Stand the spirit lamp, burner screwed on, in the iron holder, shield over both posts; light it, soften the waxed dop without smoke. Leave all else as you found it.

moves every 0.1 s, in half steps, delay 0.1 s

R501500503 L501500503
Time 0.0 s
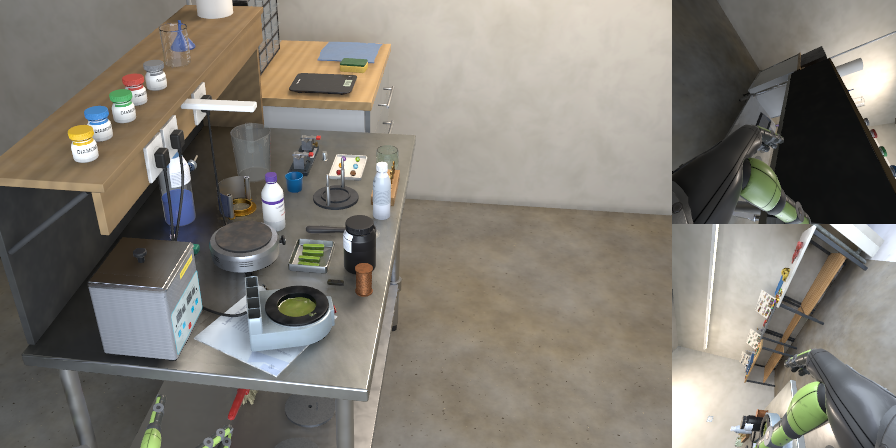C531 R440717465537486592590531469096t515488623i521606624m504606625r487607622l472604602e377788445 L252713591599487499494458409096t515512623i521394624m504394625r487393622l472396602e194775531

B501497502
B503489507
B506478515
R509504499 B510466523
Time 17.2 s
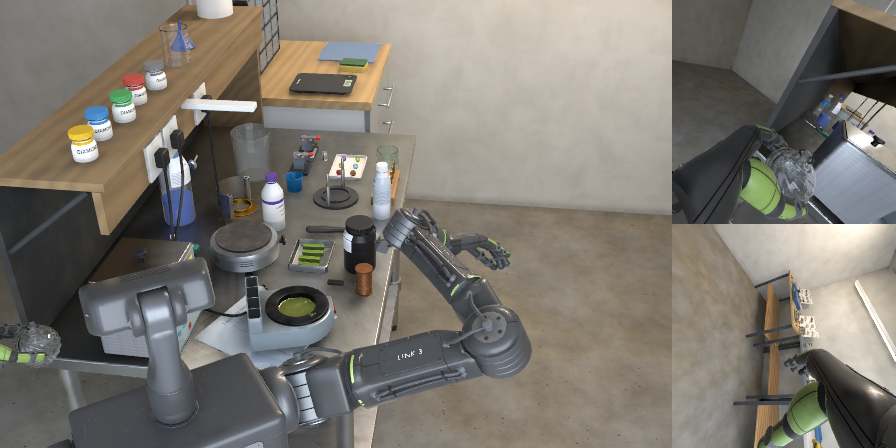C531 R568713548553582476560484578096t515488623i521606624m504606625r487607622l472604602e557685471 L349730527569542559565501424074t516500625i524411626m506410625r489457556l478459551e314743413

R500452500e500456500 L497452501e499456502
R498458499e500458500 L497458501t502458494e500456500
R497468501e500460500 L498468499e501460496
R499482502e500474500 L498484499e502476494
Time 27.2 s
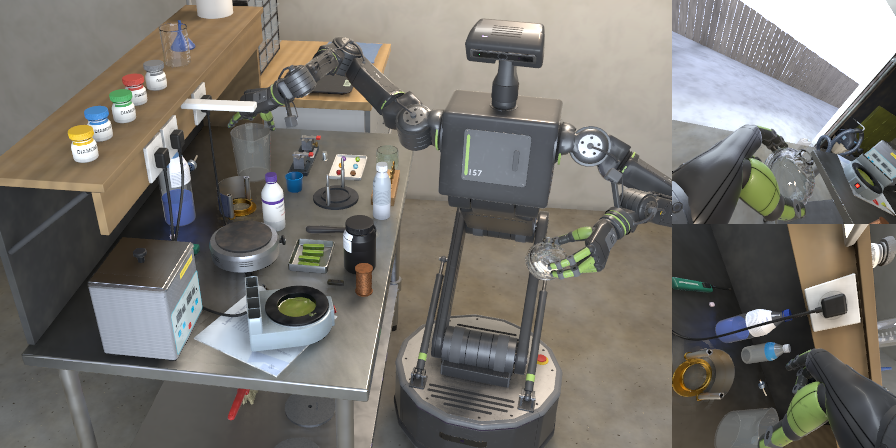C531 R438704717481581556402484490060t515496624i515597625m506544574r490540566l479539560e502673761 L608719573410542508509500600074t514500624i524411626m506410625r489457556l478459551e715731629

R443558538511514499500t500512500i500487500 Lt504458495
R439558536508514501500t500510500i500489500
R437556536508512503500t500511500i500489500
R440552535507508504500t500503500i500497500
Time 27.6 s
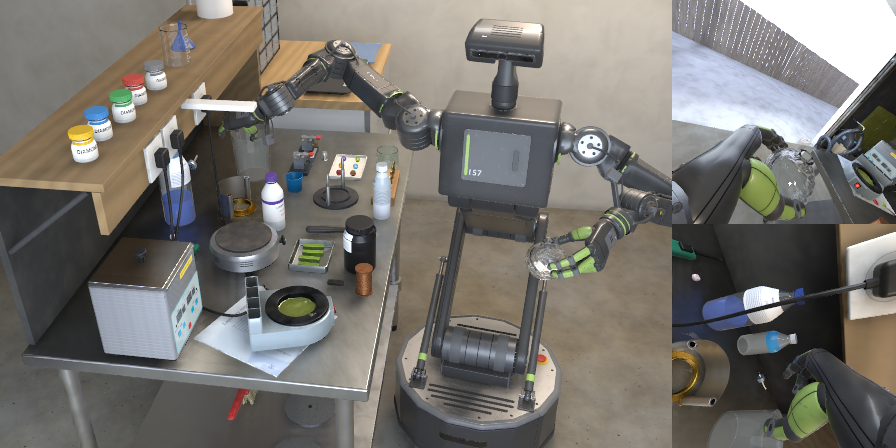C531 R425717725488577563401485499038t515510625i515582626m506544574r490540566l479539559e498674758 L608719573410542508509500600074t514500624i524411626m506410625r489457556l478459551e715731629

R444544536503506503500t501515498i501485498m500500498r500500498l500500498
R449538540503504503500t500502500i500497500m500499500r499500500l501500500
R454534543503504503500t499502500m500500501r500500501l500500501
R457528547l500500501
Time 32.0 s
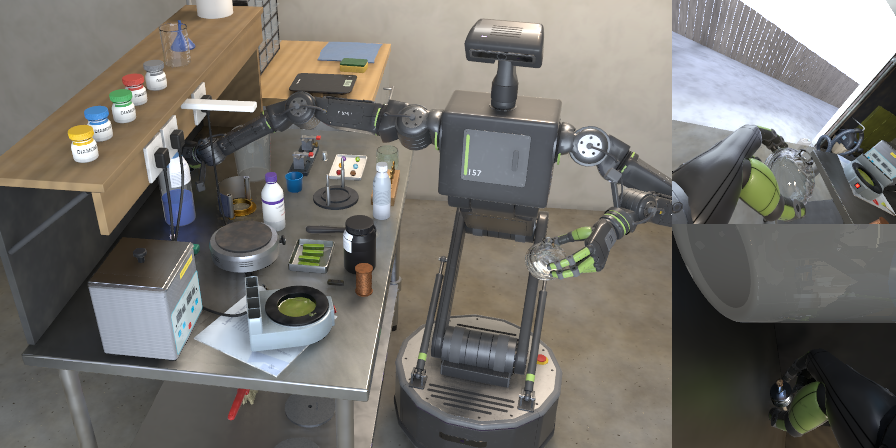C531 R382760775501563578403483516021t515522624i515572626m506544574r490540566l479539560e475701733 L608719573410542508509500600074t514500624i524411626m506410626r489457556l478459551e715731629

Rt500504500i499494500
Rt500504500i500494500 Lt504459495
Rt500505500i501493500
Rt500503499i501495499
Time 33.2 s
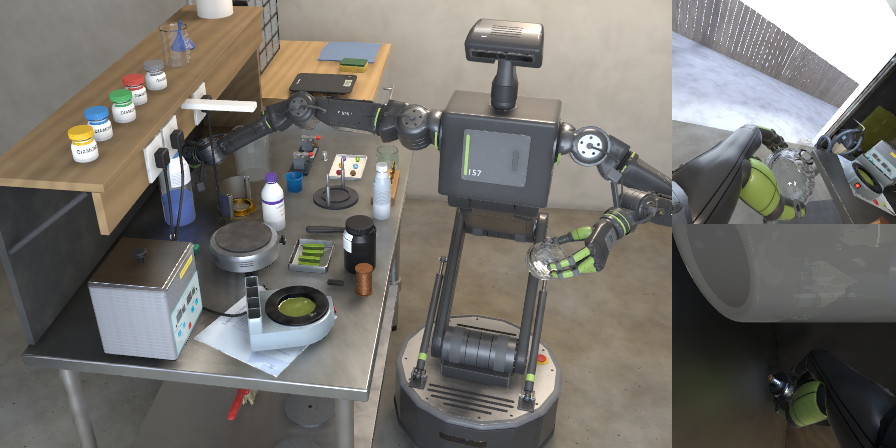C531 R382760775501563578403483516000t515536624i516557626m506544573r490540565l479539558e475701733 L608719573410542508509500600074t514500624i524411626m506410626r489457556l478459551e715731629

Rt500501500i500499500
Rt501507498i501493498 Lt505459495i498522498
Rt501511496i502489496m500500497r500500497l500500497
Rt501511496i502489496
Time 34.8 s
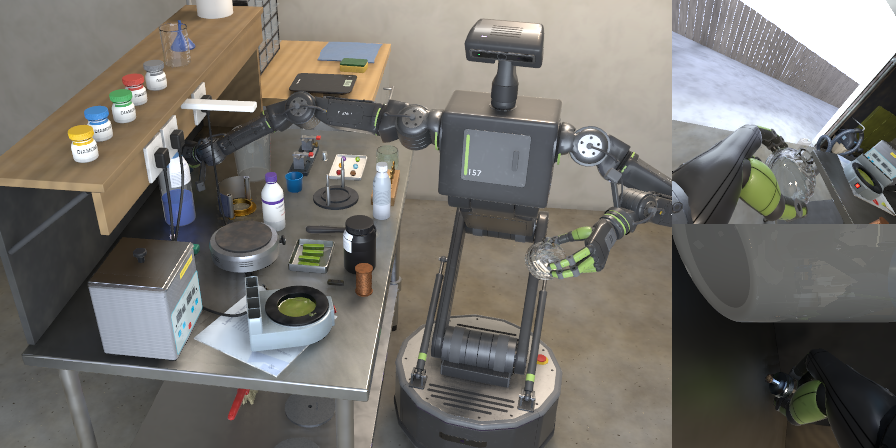C531 R382760775501563578403483516000t515539624i516553625m507545563r490542557l478542552e475701733 L608719573410542508509500600074t516500624i523412626m505411626r489457556l478459551e715731629

Rr500501499
hold
hold
hold
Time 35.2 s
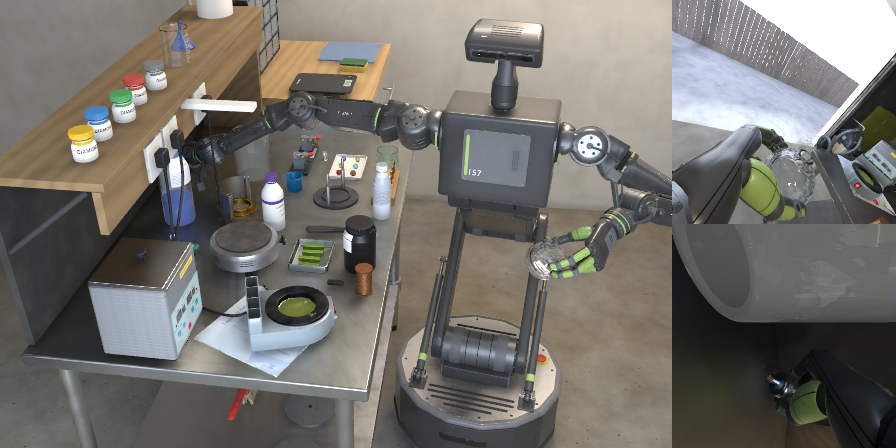C531 R382760775501563578403483516000t515539624i516553625m507545563r490542556l478542551e475701733 L608719573410542508509500600074t515500624i523412626m505411626r489457556l478459551e715731629

hold
hold
hold
hold
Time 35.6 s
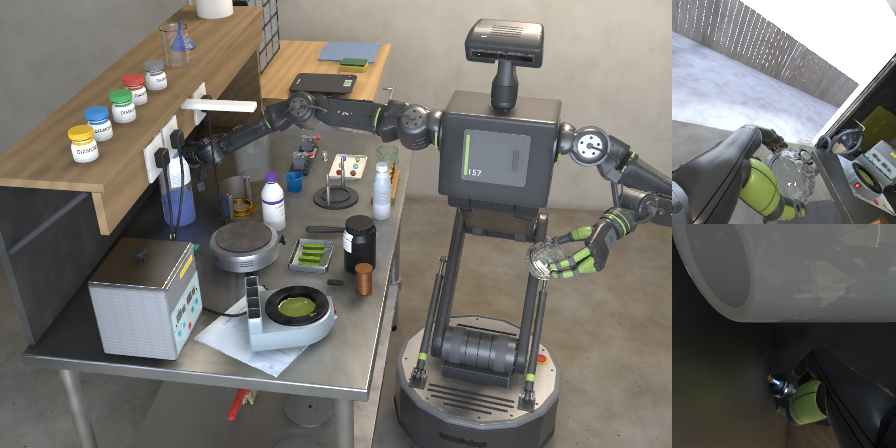C531 R382760775501563578403483516000t515539624i516553625m507545563r490542556l478542551e475701733 L608719573410542508509500600074t515500624i523412626m505411626r489457556l478459551e715731629

hold
Rt501504499i501497499
Rt500499500i500499500
Rt500498500i500502500
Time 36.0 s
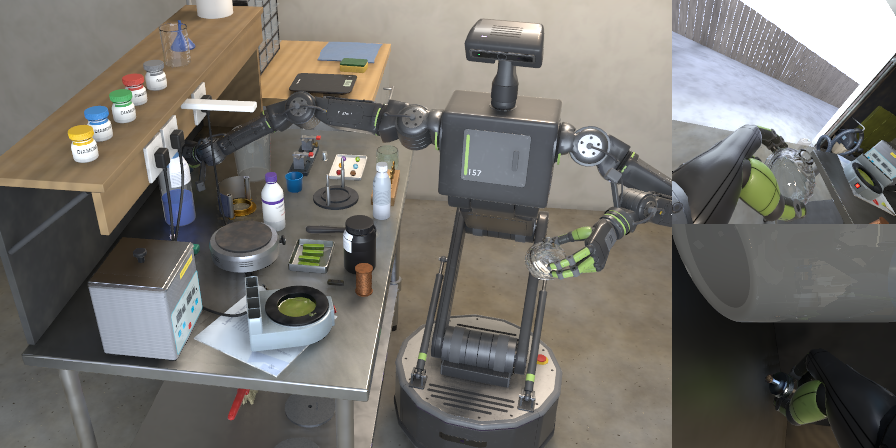C531 R382760775501563578403483516000t515538624i517554625m507545563r490542556l478542551e475701733 L608719573410542508509500600074t515500624i523412626m505411626r489457556l478459551e715731629

Rt500496500i499504500
Rt500490500i499512499m500500502r500499502l500499502
Rt500478500i499524499m500501504r500497503l500499504
Rt500483500i499519500m500499504r500499506l500499503
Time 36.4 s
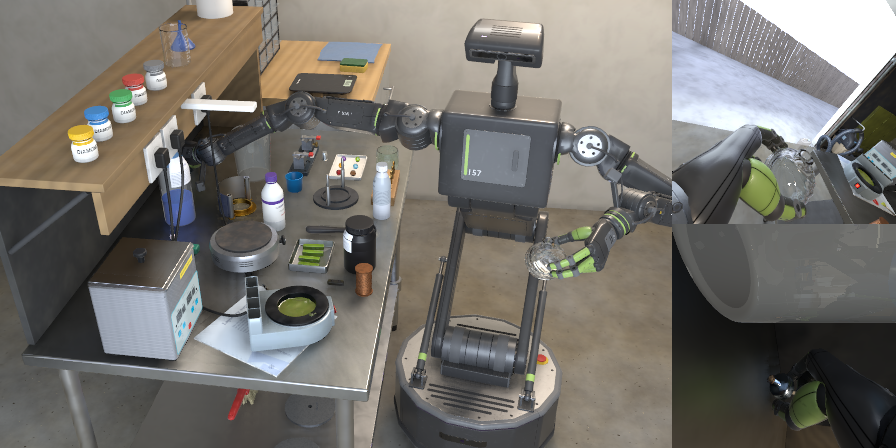C531 R382760775501563578403483516009t515530624i516563625m507545564r490542557l478541552e475701733 L608719573410542508509500600074t515500624i523412626m505411626r489457556l478459551e715731629

Rt500490500m500498508r500499504l501498503
Rt500496501m500498507l501498503
Rr500500502l501499503
Rt501499500m500500502r500500502
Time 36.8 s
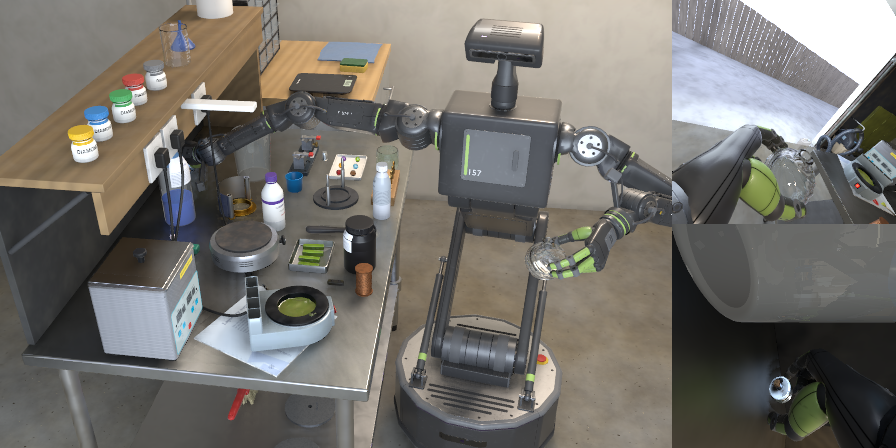C531 R382760775501563578403483516030t514515625i515578625m507543573r490540562l479538557e475701733 L608719573410542508509500600074t515500624i523412626m505411626r489457556l478459551e715731629

Rr500500502l500500502
Rr500500502
Rr500500502
hold
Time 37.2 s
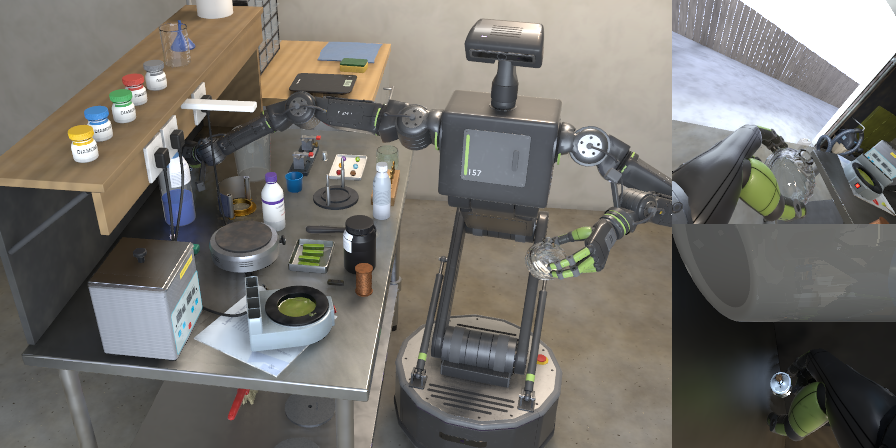C531 R382760775501563578403483516030t514515624i515578625m507543574r490540565l479538559e475701733 L608719573410542508509500600074t515500624i523412626m505411626r489457556l478459551e715731629

hold
R499498497500498500500
R495496496498496499500
R491494495499494497500t502500500
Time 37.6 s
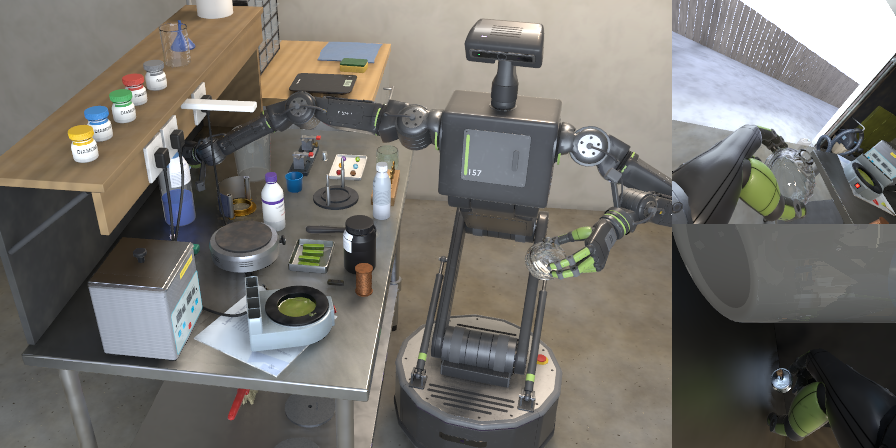C531 R382760775500563577402483514031t515515624i515578625m507543574r490540566l479538559e475701733 L608719573410542508509500600074t515500624i523412626m505411626r489457556l478459551e715731629

R492494493501494498500
R497496491501494498500t500500501
R499496489499492497500t499500500
R499496489499492497500 Lt504459495
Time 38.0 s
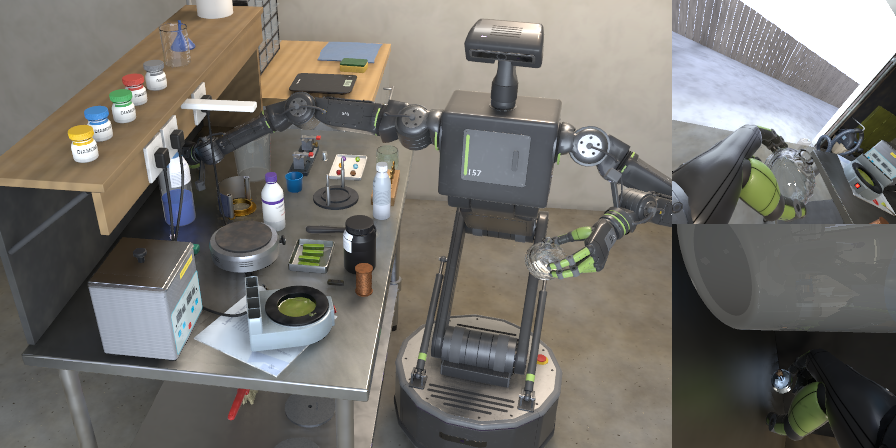C531 R380760774498563577402485510031t516515625i515578625m507543574r490540566l479538559e475701733 L608719573410542508509500600074t515500624i523412626m505411626r489457556l478459551e715731629

R500496487501492496500
R501498485501492496500
R500498487499494497500
hold
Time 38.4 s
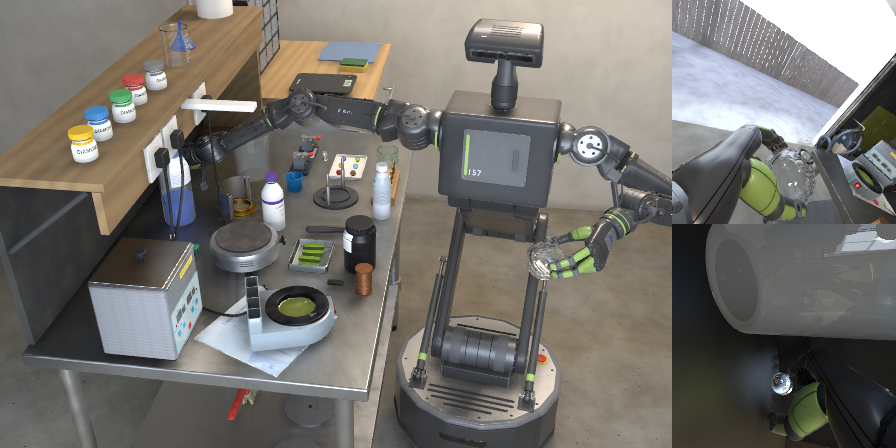C531 R380760771495563577401487504031t515515624i515578625m507543574r490540566l479538559e475699734 L608719573410542508509500600074t515501624i523412626m505411626r489457556l478459551e715731629

R501496498500498500500
hold
hold
hold
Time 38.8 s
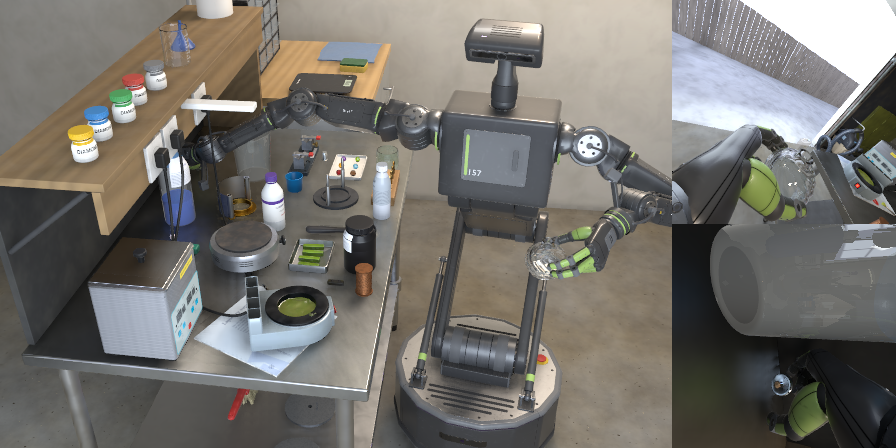C531 R379760771495564577401488503031t515515624i515578625m507543574r490540566l479538559e476699735 L608719573410542508509500600074t515501624i523412626m505411626r489457556l478459551e715731629

hold
hold
R503496499
hold
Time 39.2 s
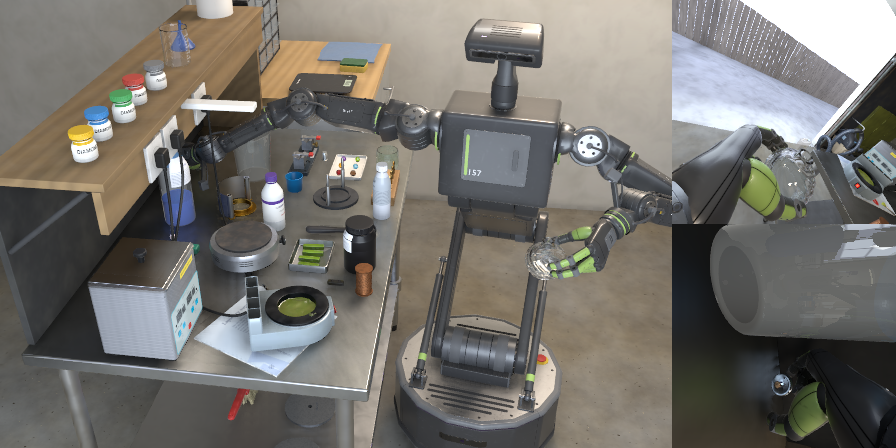C531 R380760771495564577401488503031t515515624i515578625m507543574r490540566l479538559e476699735 L608719573410542508509500600074t515501624i523412626m505411626r489457556l478459551e715731629

hold
hold
R501482498
R500468500
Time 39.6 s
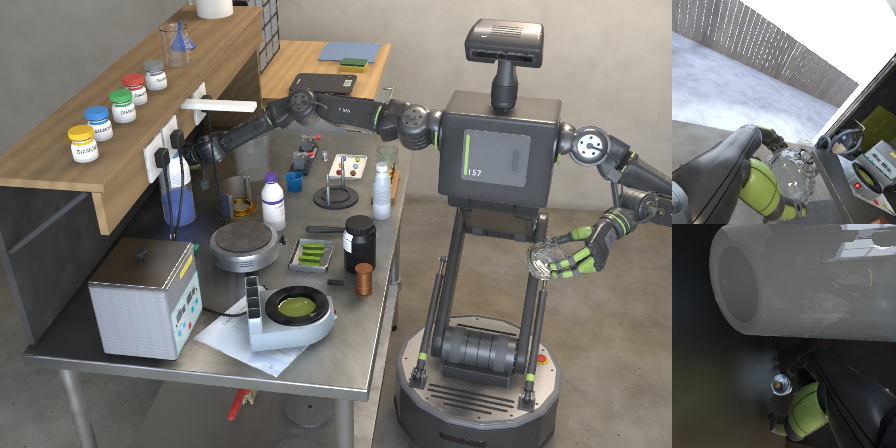C531 R380758771495564577401488503031t515515624i515578625m507543574r490540566l479538559e476698735 L608719573410542508509500600074t515501624i523412626m505411626r489457556l478459551e715731629

R500462500501498498500 Lt502459495
R500468500499494496500
R499478497498484489500
R499486496496476482500
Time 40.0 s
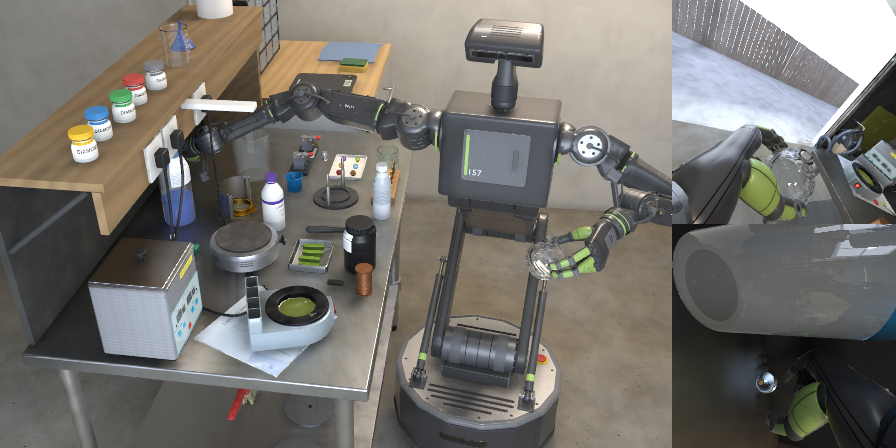C531 R379753771494564576400490500031t515515624i515578625m507543574r490540566l479538559e477696738 L608719573410542508509500600074t515501624i523412626m505411626r489457556l478459551e715731629

R498492493496470480500
R498492493496470480500
R498492493496470480500
R496492492497470478500
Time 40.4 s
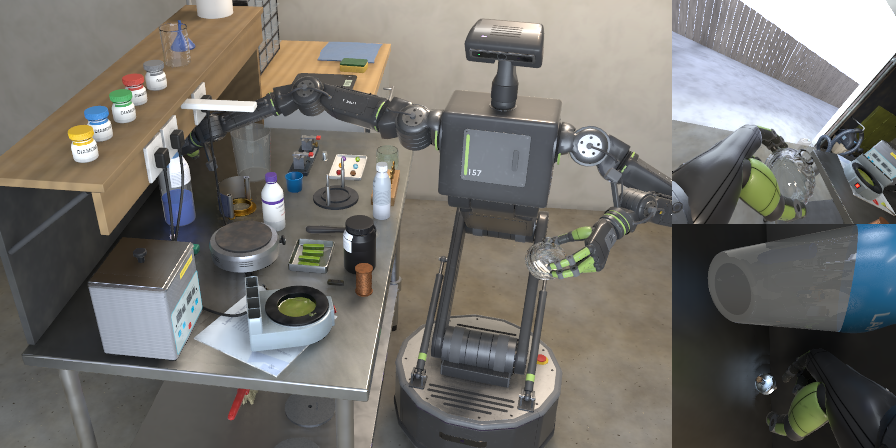C531 R378752770488568572403507477031t515515624i515578625m507543574r490540566l479538559e480694742 L608719574410542508509500600074t515501624i523412626m505411626r489457556l478459551e715731629

R496492494497468478500
R496492492496470480500
R499492496498482489500
R501496496499492496500
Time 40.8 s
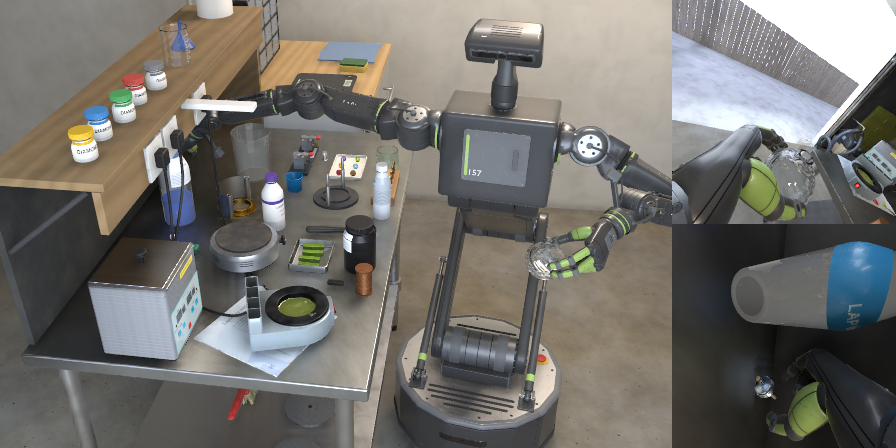C531 R377751769484572568411519459031t515515624i515578625m507543574r490540566l479538559e479697742 L608719574410542508509500600074t515501624i523412626m505411626r489457556l478459551e715731629

hold
hold
R500518500
R499536504
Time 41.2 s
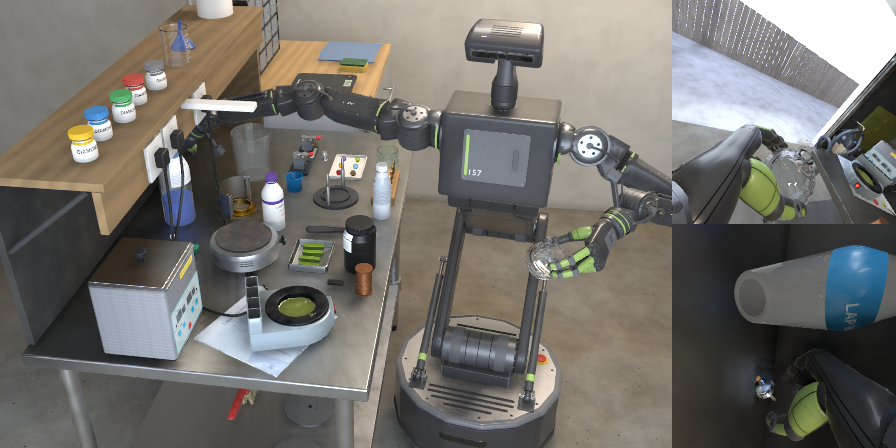C531 R377751769483572568411519458031t515515624i515578625m507543574r490540566l479538559e479697742 L608719574410542508509500600074t515501624i523412626m505411626r489457556l478459551e715731629

R497538501
R500528500
R501514498
hold
